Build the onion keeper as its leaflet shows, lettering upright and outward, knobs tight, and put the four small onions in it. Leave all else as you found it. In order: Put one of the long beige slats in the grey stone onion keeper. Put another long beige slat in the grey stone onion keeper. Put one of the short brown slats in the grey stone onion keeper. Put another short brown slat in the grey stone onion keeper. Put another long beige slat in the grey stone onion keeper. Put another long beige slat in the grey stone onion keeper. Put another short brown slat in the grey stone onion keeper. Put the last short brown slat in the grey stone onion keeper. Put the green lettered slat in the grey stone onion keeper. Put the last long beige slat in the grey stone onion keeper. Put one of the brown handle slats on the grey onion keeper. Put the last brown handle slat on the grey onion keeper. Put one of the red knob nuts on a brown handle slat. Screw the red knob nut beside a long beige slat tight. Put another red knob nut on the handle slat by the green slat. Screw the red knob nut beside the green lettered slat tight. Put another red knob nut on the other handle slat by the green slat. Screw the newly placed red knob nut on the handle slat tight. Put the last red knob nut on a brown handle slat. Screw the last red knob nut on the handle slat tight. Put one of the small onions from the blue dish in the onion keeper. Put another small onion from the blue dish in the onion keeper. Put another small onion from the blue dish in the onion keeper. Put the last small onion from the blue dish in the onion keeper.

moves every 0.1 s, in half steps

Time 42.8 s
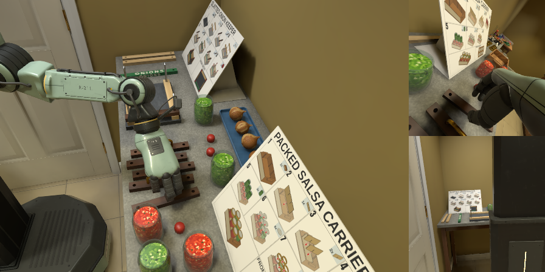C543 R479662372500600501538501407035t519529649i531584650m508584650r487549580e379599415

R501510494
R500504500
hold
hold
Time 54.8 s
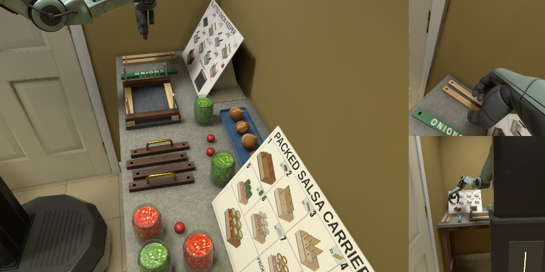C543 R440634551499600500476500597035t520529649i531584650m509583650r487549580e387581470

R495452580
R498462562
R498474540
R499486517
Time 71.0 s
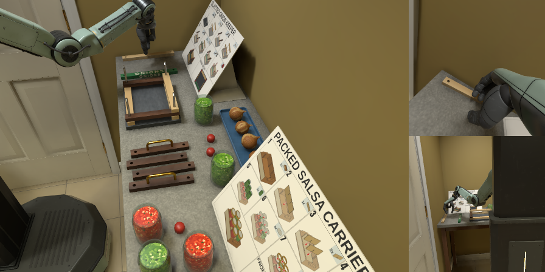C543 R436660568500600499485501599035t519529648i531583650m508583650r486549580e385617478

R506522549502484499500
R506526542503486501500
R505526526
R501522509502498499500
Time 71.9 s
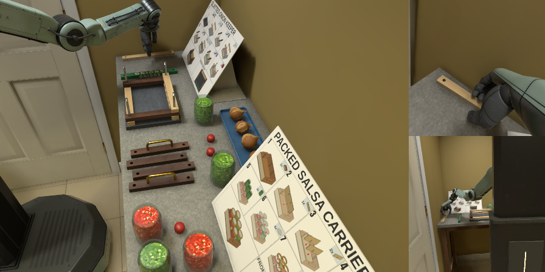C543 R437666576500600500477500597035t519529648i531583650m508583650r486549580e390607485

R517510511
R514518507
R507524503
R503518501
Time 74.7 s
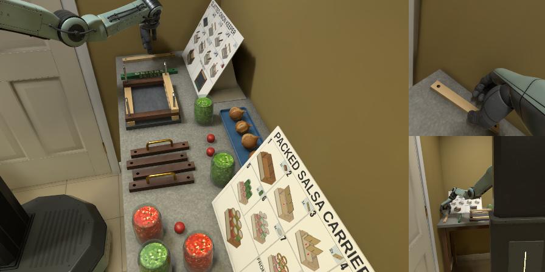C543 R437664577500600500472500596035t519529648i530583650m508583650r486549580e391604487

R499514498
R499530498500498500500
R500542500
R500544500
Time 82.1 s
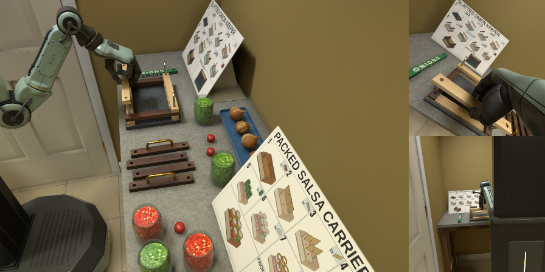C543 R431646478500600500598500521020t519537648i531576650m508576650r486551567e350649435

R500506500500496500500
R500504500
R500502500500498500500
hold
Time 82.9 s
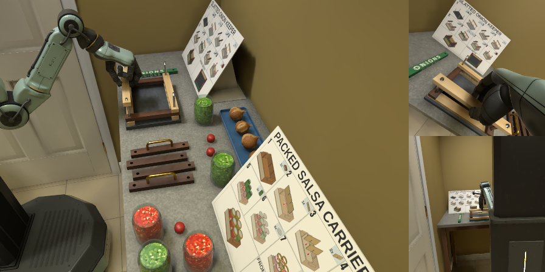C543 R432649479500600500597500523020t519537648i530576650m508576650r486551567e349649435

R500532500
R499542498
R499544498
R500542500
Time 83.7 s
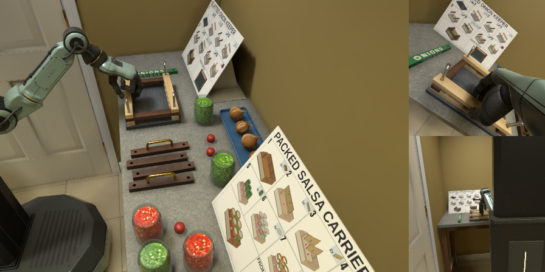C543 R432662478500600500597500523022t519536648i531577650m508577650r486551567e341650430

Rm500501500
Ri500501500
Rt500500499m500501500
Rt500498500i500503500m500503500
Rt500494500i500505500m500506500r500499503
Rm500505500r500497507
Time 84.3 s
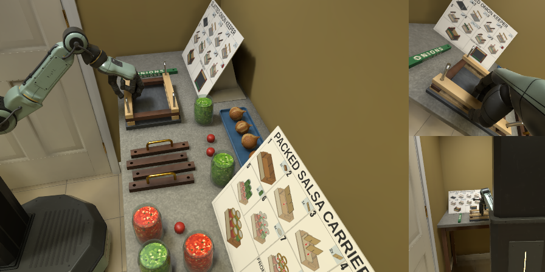C543 R431662478500600500597500523030t519532648i531581650m508581650r486551568e341650430

Rm500502500r500497508
Rt500499500r500499507
Rr500500505
hold
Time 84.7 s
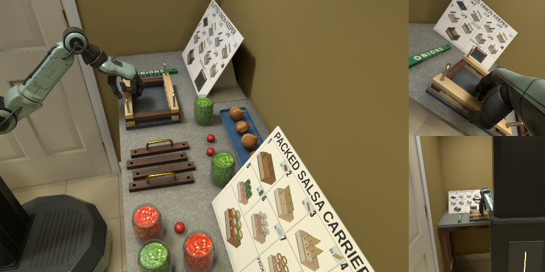C543 R431662478500600500597500523036t519529648i531583650m508583650r486548578e341650430

Rr500500502
hold
hold
R500494500e500492500
R500482500e500480500
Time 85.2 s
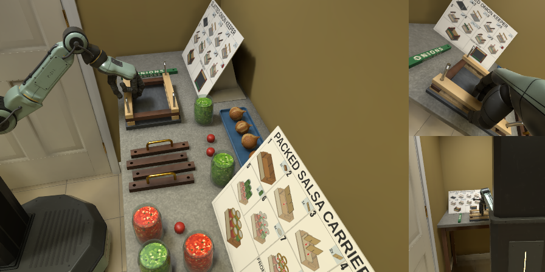C543 R431661478500600500597500523036t519529648i531583650m508583650r486548580e341650430

R500470500e500468500
R500460500e501462502
R500450500e505460504
R500450500e505460504
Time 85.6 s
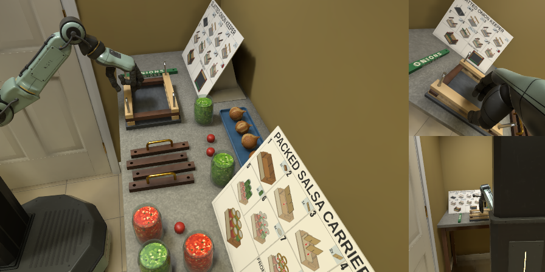C543 R431652478500600500597500523036t519529648i531583650m508583650r486548580e341642430

R500458500e501460502
R500462500e500460500
R500460500e500460500
R500458500e500460500
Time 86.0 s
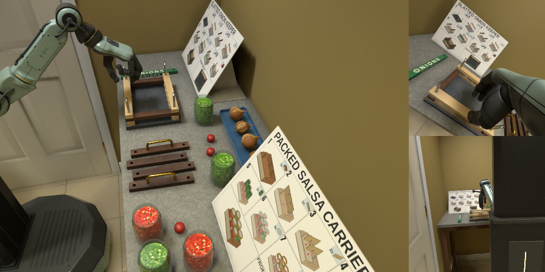C543 R431643479500600500597500523036t519529648i531583650m508583650r486548580e342633430

R500460500e500460500
R500460500e500460500
R500462500e500460500
R500464500e499460498
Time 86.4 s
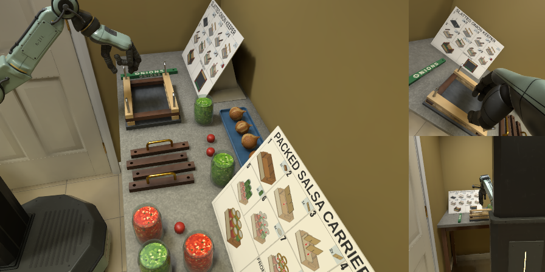C543 R432634479500600500597500523036t519529648i531583650m508583650r486548580e342624430

R500460500e500460500
R500458500e500460500
R500460500e500460500
R500466500e496460498
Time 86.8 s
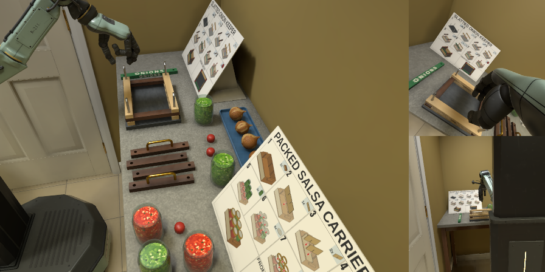C543 R432626479500600500597500523036t519529648i531583650m508583650r486548580e342615430

R500478500e492464496
R500490500e493480497
hold
hold
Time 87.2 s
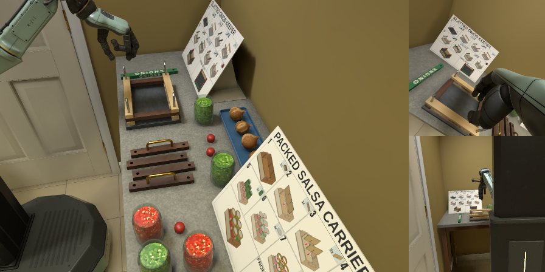C543 R431622479500600500597500523036t519529648i531583650m508583650r486548580e340610430

hold
hold
R504506485500492500500
R513516470500482500500
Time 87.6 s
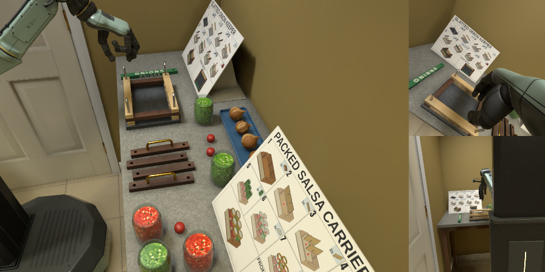C543 R432622477500600500597500526036t519529648i531583650m508583650r486548580e340610429

R525526450500472500500
R531534434497462499500
R534540427497458499500
R535540426499458498500
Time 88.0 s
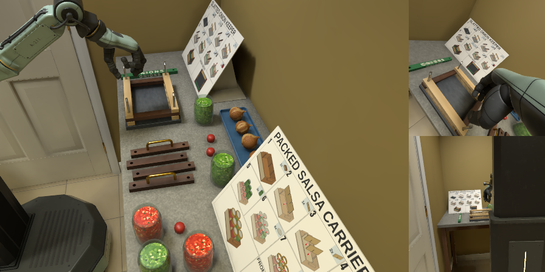C543 R439631462500600499584501554036t519529648i531583650m508583650r486548580e340610427

R539540424497456499500
R539542421496454501500
R540544419497454499500
R540544419498452501500
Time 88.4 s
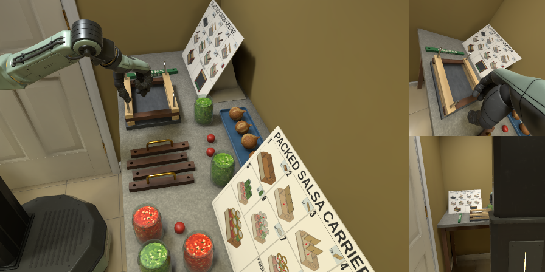C543 R448641444501600498559501580036t519529648i531583650m508583650r486548580e350609424

R540544419497452502500
R540542419496452501500
R537540422496454501500
R535538426496458501500
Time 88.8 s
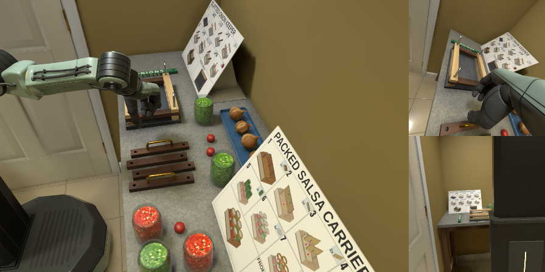C543 R456650426501600496527504596036t519529648i531583650m508583650r486548580e367604417

R533536430496460501500
R530534437496464501500
R529530442497466502500
R525528447497470502500
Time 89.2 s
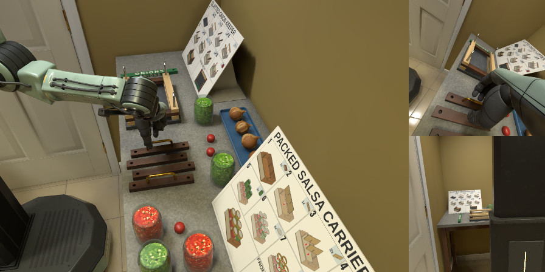C543 R463658412501600495499505600036t519529648i531583650m508583650r486548580e384595410

R522526457497474499500
R518524462497478499500
R516522463497480499500
R515522471498484501500
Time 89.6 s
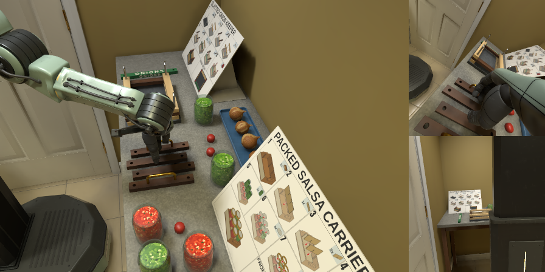C543 R467664404502600494482506598036t519529648i531583650m508583650r486548580e396585404

R509520482498488501500
R504512492
hold
hold
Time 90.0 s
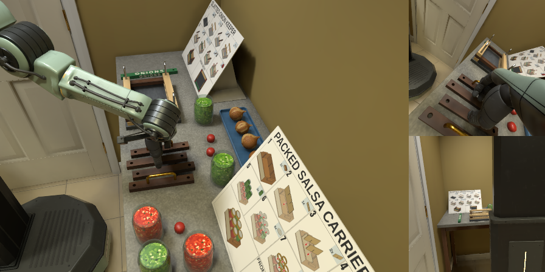C543 R468666402501600493478507597036t519529648i531583650m508583650r486548580e401580402

hold
R498510501
R498522501
R499522503
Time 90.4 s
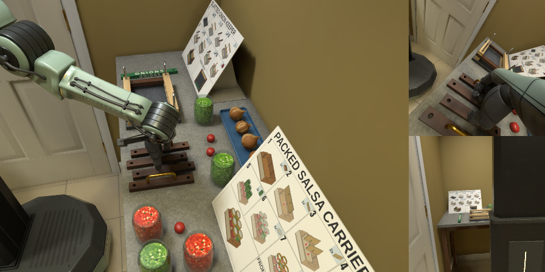C543 R467669402501600493478507597036t519529648i531583650m508583650r486548580e402579402

R500516500499500498500
R494510499
R489506498
R478506495
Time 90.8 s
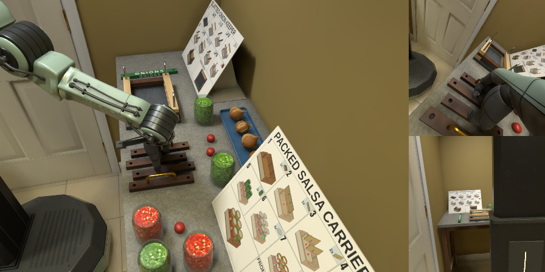C543 R466670402502600493478507597035t519529648i530582650m508583650r486548580e401580402

R468504492
R463504491
R461504492
R461504492i501502501
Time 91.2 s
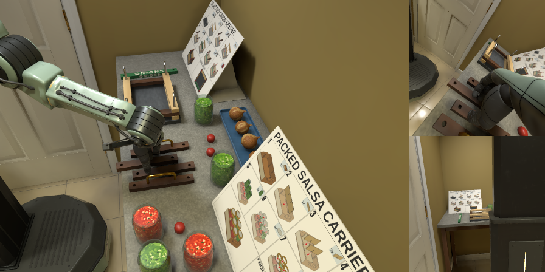C543 R459670400502600493478507597035t519529648i530582650m508583650r486548580e392588403

R461506492
R463506491
R466504492i501503500
R478498495
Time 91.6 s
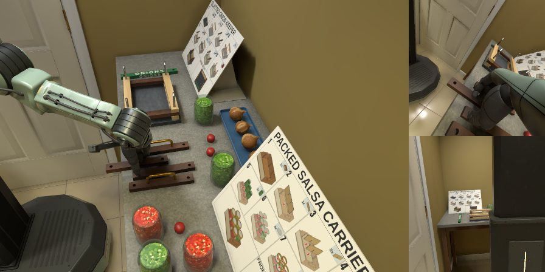C543 R451670399502600493478507597035t519529648i531583650m508583650r486548580e384594404

R490490499
R497478499
R498474501i499499500
R500482500
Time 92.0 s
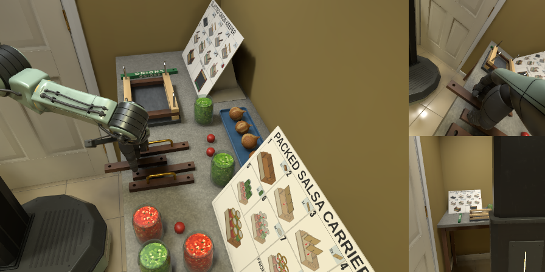C543 R451666399502600493478508597036t519529648i531584650m508583650r486548580e382595405

hold
Ri500499500
hold
R498498501i500499500m500498500
R492490510506500501500t501502500i500499500
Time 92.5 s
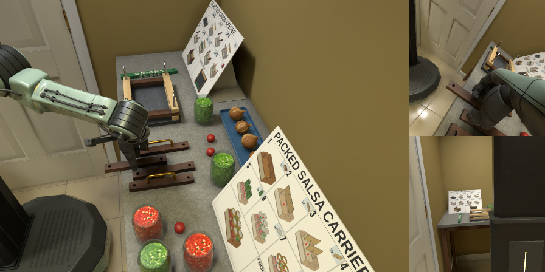C543 R450665399502600493478507597035t519529648i531583650m508582650r486548580e382595405

R487484520509500503500t501512498i499494499m500494498r500500498
R487490520509500503500t500502500i500499500m500499500r500500501
R491498516507500503500t500506499i500497499m500497499r500500499
R496502508t500495501i501502500m500503501r500500501
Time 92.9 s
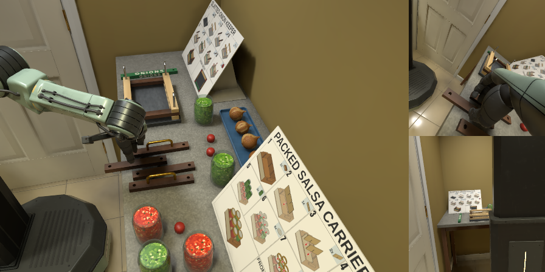C543 R448663403500600499478501598025t520535647i530579649m508579649r486548579e380596405

Rt500496501
R498500501i500502501
hold
R500502500502498499500
R500516500
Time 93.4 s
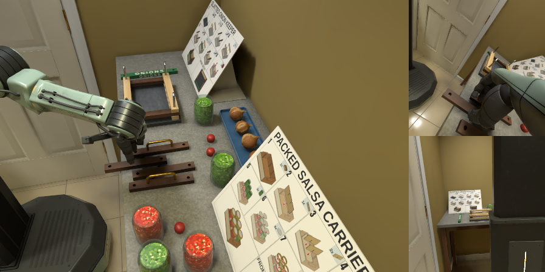C543 R448664403500600500477500597032t520531649i531581650m508582650r486548580e380596405

R498530501
R497540499
R499542498
R500532500502500499500
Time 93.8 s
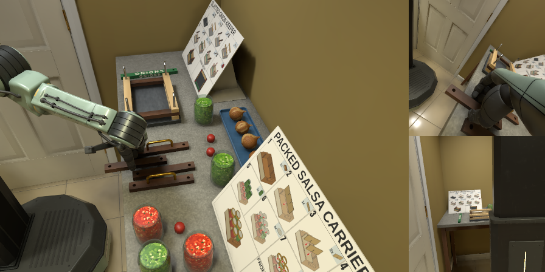C543 R447672403500600500477500597032t520531649i531581650m508582650r486548580e382595405

R501520502
R500510500500500500500
hold
Rt500504500i500496500m500497500
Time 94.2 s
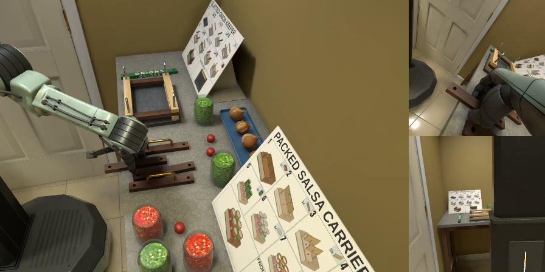C543 R448674403500600501477499597032t520531649i531581650m508581649r486548580e383594404

Rt500505500i500495500m500496500
Rt500505500i500494500m500496500
Rt500504500i500496500m500496501
Rt500506499i500496499m500499500
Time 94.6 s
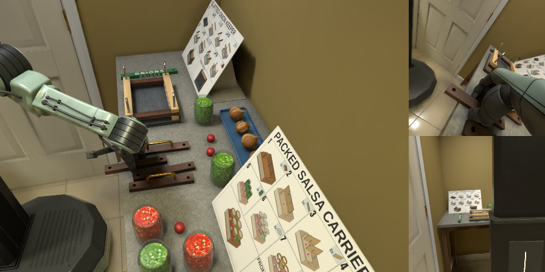C543 R448674403500600502477498597024t520535649i531577651m508578650r486548580e383594404

Rt502521493i498490496m499492496r500500497
Rt504533487i497484494m499486493r500500496
Rt504533487i498483494m499486494
Rt504535485i498481493m499485493r500500497
